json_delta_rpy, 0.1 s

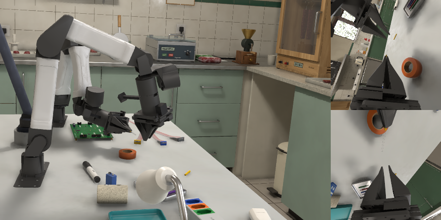R 384 -218 896, 25 11 -96, 68 69 26, 15. L 332 -136 890, 82 -55 -15, -25 -10 -96, 2. Camera 262 -1534 1277, 13 97 -22, 99 -12 6

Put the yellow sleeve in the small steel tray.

{"right": {"position": {"x": 10.3, "y": -5.3, "z": -4.4}, "rotation": {"roll": -2.3, "pitch": 0.1, "yaw": 9.2}}, "left": {"grip": 0.01}}
